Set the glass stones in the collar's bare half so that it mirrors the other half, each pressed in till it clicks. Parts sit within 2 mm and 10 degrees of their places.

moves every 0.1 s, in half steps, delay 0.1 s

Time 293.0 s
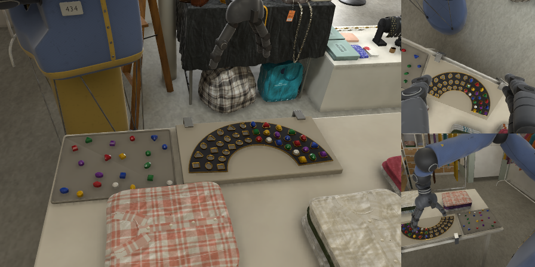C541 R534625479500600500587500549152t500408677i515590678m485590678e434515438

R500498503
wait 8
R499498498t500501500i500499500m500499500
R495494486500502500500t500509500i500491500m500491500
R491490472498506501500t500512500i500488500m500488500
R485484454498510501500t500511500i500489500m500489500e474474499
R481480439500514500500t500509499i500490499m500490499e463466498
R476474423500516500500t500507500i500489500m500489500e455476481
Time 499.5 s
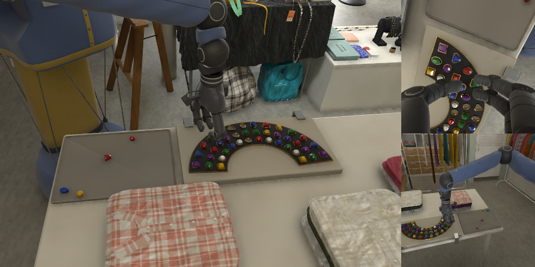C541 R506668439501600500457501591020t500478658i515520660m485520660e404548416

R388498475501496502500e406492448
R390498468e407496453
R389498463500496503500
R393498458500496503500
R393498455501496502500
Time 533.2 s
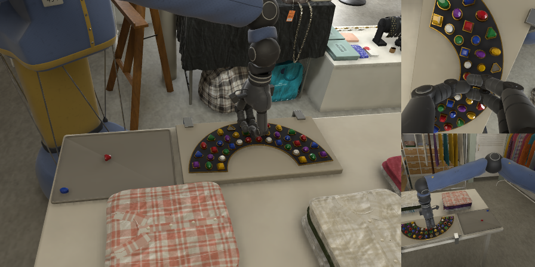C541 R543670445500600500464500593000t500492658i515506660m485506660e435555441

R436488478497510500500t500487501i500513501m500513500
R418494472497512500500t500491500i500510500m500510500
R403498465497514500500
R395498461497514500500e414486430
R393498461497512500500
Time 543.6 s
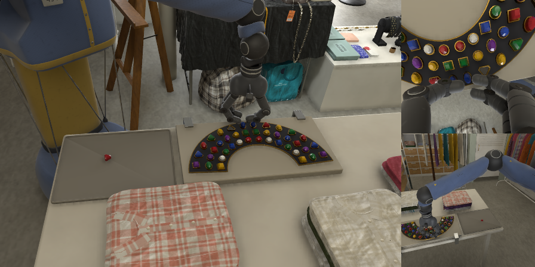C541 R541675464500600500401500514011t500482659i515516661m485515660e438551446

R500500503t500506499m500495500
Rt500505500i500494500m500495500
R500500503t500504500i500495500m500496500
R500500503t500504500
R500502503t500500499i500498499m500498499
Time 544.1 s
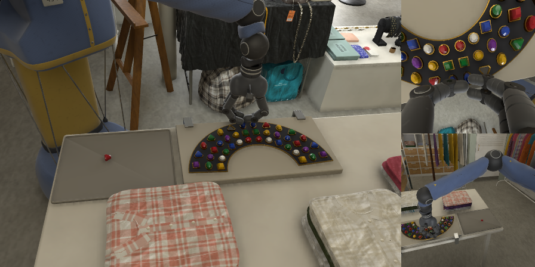C541 R541675465500600500401500514000t500491659i515507661m485508660e438552446

R500506503t500503498i500496498m500496498e508506507
R500510503t500506496i500494497m500494497
R498516501t500508495i500493496m500493496
R498524501t500507496
R498532501i500496499
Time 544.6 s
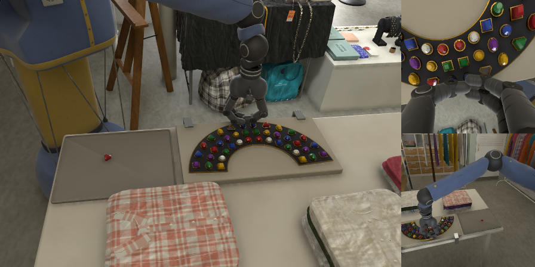C541 R541677464501600500401501515000t500494655i515504656m485504658e439552446

R500536503t500505499
R500536503
R500532503
R498516504
R498496504
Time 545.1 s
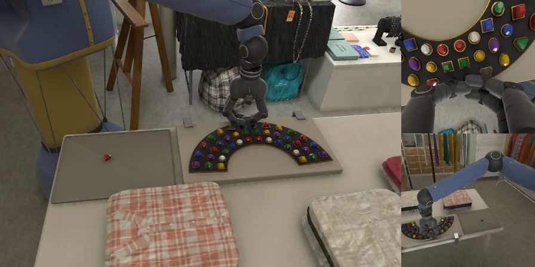C541 R541677464501600499401501515000t500494654i515504655m485504658e439553447

R500480503
R497466502
R492458503t500504498i500497499m500496498
R488464501t500503499m500497499
R493480500
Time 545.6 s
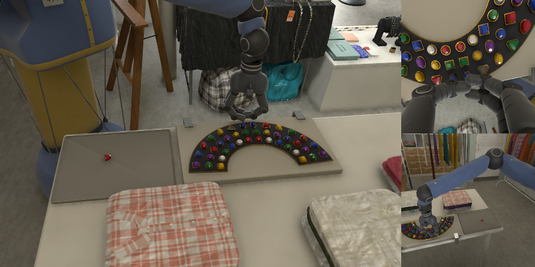C541 R540671464500600500401500514000t500494657i515504659m485505659e437548446

Ri500498499m500497499
Rt500502499m500498499
hold
Rt500501500i500499500m500499499
Rt500499501i500501501m500501500
hold
R497498502t500499501
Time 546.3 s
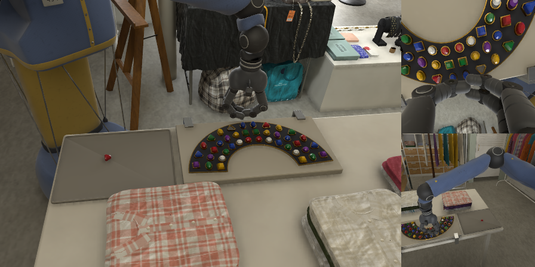C541 R540670464500600500401500514000t500493658i515505660m485506660e437547446

Rt500499500
hold
hold
hold
R486492498500498500500
R467486493t500497500i500503500m500503500
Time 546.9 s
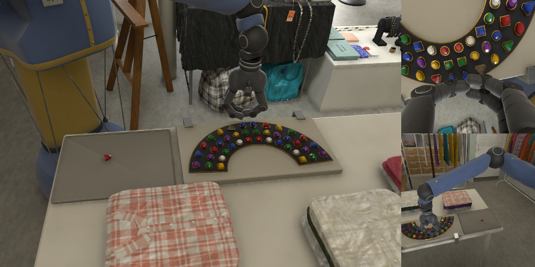C541 R539670464500600500401500514000t500492658i515505660m485506660e436547445

R445486484500498497500t500491501i500509500m500509500
R427492477499496496500t500487502i500514500m500513500
R410496470499496496500t500489501m500512501e426480436
R399498469500496497500i500508501e419482433
R396498469500496497500m500504500e414484432
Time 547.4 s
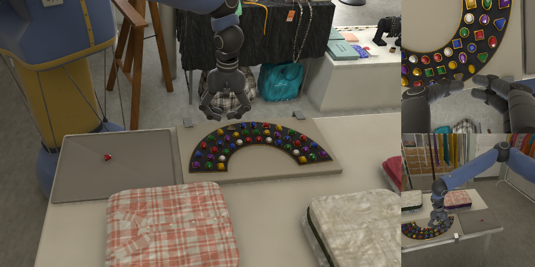C541 R519668457504600500401504511018t500479659i515519660m485519660e418541430

R395498467500496497500e410488435
R393498468500496497500
R396498469500496497500
R395498467499496498500
R395498467500496500500e404494453
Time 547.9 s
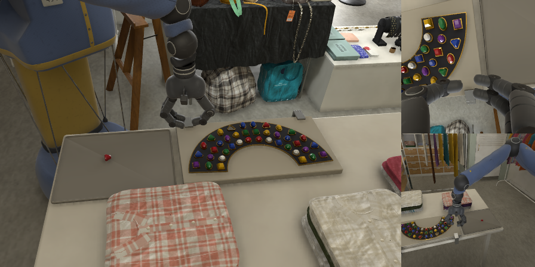C541 R492668448508600499401508507020t500478659i515520660m485521660e392537413

R396496469502494499500e400494458
R396496469500494497500e397498460
R393498468500496497500e394502463
R396498469500496497500e391504465
R397502467500496497500e389510469
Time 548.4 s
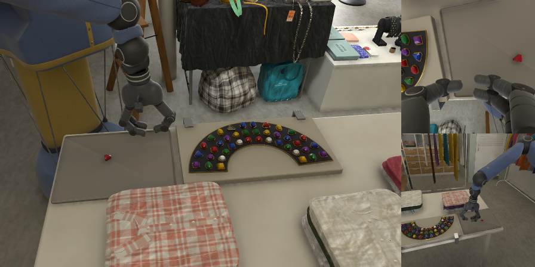C541 R464668439511599500401511503020t500478659i515520660m485521660e364536403

R396510469499496498500
R405518471499496498500
R417528477500496497500
R440536483500496497500e428552474
R459538489500496497500e445564474
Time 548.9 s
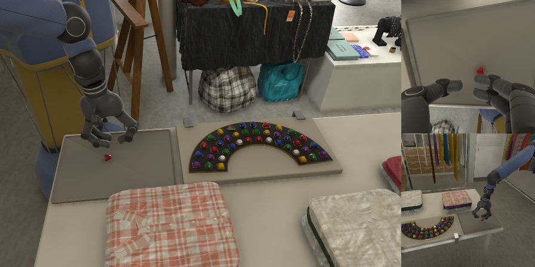C541 R442674431515599500401515499020t500478659i515520660m485521660e338543396

R478532494e467554480
R490522497500498500500
R497510502
hold
hold
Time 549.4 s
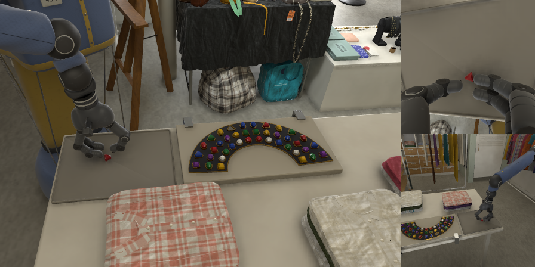C541 R439680430515599501401515497020t500478659i515520660m485521660e334550393

R501496502
hold
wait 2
R504496502
hold
R501498502
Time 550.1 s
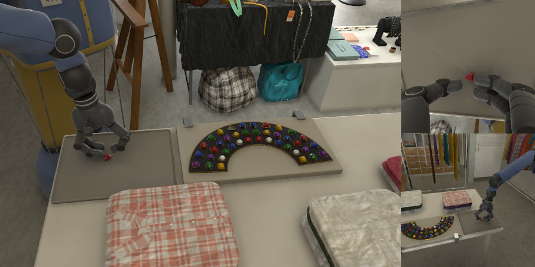C541 R439679430515599501401515498020t500478659i515520660m485521660e335550393

hold
hold
R497508502
R495520504
R497520502
R500512503
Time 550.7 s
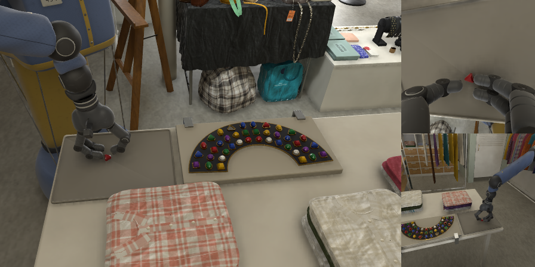C541 R439682430515599501401515497020t500478659i515520660m485521660e335552392

R500504503
hold
hold
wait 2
R498498501
hold
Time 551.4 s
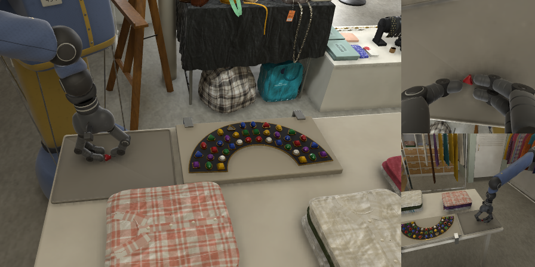C541 R438684430515599501401515498020t500478659i515520660m485521660e335553392

Ri500501500
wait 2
Rt500505500i500496500m500496500
Ri500495500m500495500
Rt500505500
Rt500504500i500495500m500495500
Rt500499500i500499500m500495500
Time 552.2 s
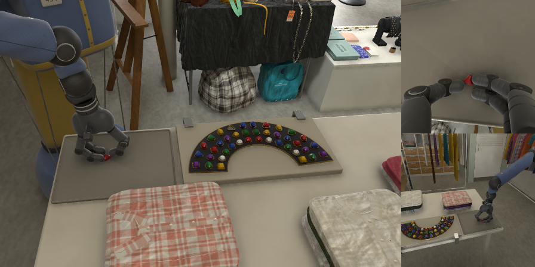C541 R438684430515599501401515498012t500482659i515517660m485516660e335553392

Ri500500499m500495500
Rt500498499i500500499m500495500
Rm500495500
Rt500501500m500498500
Rt500503499i500498499m500500499
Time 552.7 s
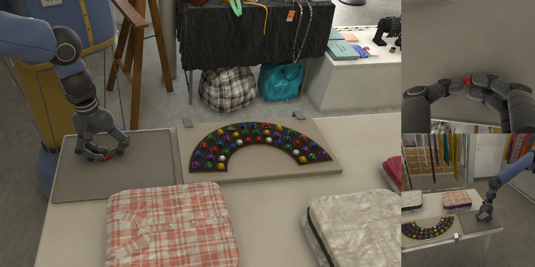C541 R438684430515599501401515498010t500481659i515516660m485509660e335553392

Rt500505498i500497499m500500499
Rt500501500i500500501m500500501
Rt500502499i500498499m500498500
Rt500503499i500497499
R500496503m500498499
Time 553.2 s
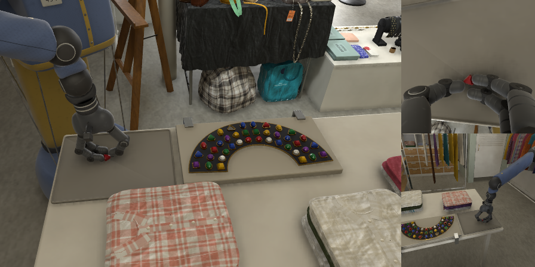C541 R438684430515599501401515498007t500483658i515517660m485508660e335553392

R500490503m500498499
R502480503t500503499i500496498
R509466506499506498500
R520454510499514498500m500499500e512474509
R543448517500518500500e537466512
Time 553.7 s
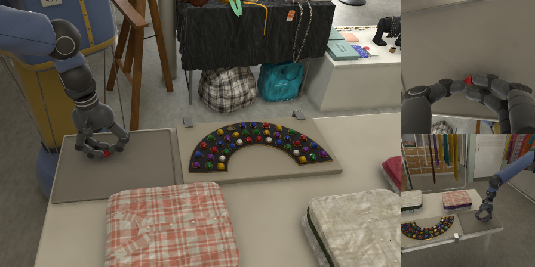C541 R440678430516599500401516502006t500483659i515517661m485506659e335549393

R568446524500518500500e562464516
R587456529498518501500
R601466534498518501500
R608482536500518500500
R609490538500518500500e612498525
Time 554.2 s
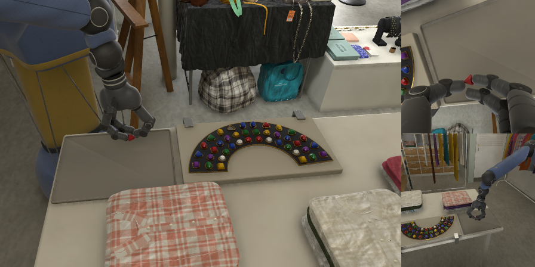C541 R463668438515599497403515518006t500483659i515517661m485506659e359542399

R609496538500518500500e613500530
R609496538499518498500e608502533
R609498538499518498500e605508536
R609498538499518498500e603512540
R611496537499518498500e601512544
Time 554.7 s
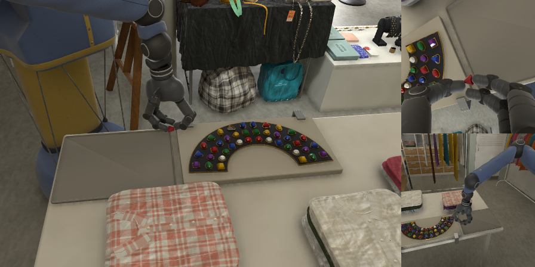C541 R491668447514599495407515534006t500483659i515517661m485506659e389542409

R610496539499518498500e601516547
R610498539499518498500e599520551
R608500536499518498500e594522554
R604502534499518498500e589524555
R593506533498518497500e581524554
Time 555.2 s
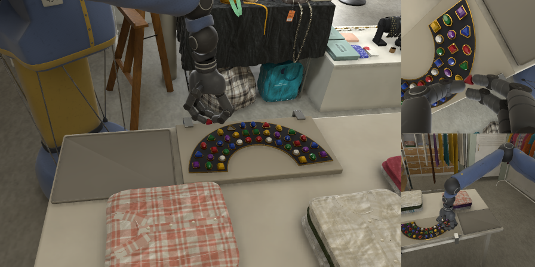C541 R520668456512599493414514549006t500483659i515517661m485506659e414546424

R573514527498518497500
R553522520499516498500
R531522511499514498500
R514518505499510498500
R505508504499506498500
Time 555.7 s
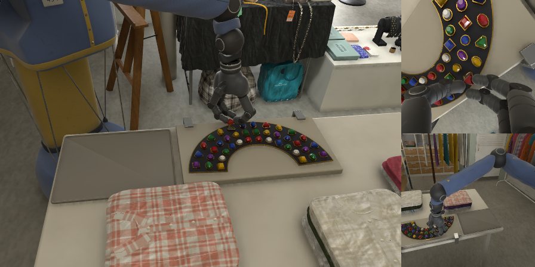C541 R532674461512599491422515560006t500483659i515517661m485506659e426552432

Rt500503499i500495498
R500498503
hold
hold
hold
R503506500500504500500
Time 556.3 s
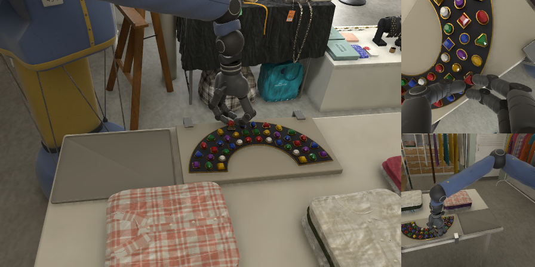C541 R533674461512599490422515561006t500483659i515517661m485506659e427553432

R504516499500508500500
R503518500
R501512502
R500506503
R500504503
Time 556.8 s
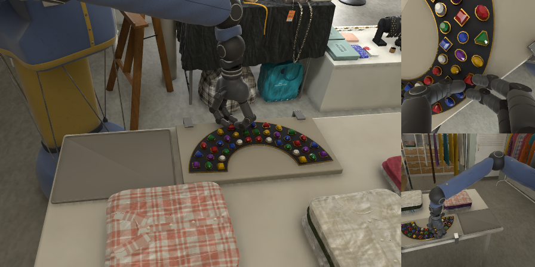C541 R533678460512599490425515564006t500483659i515517661m485506659e428556432

hold
hold
R500498503501500502500t500502499i500498499
R498494501504500505500t500500499i500500501
R498484501512500513500t500498500i500502500m500502500
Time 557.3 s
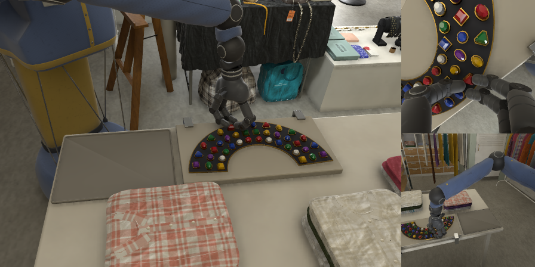C541 R533678460510599491424513564006t500483659i515516660m485506659e428556432

R500474503519502521500t500497500i500503500m500503500
R498478504513500518500t500496500i500505500m500506500
R499490506505500506500t500498500i500502500m500510501
Ri500499500m500509501
hold
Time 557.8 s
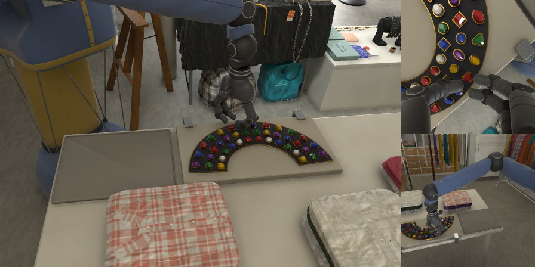C541 R532674461500600500424500565016t500479659i515520661m485515660e431556435

Rt500507499i500495499m500495500
R501500502i500494499m500495500
R501502502i500495500
R500504503t500504500i500495500m500495500
R500504503t500503500i500495500m500495500
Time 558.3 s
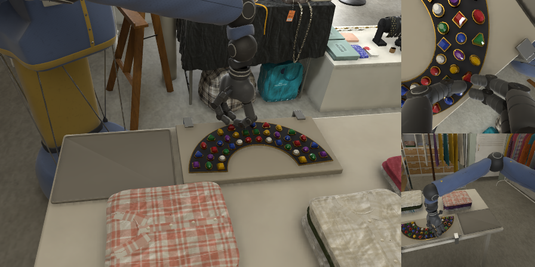C541 R533675461500600500424500565004t500486658i515513660m485511660e431557435

R498502501t500503500i500495500
R500502503t500504500i500495500
R500506503t500499500i500499500
R500512503t500502499i500498499m500497499
R498518501t500504497i500497498m500495497
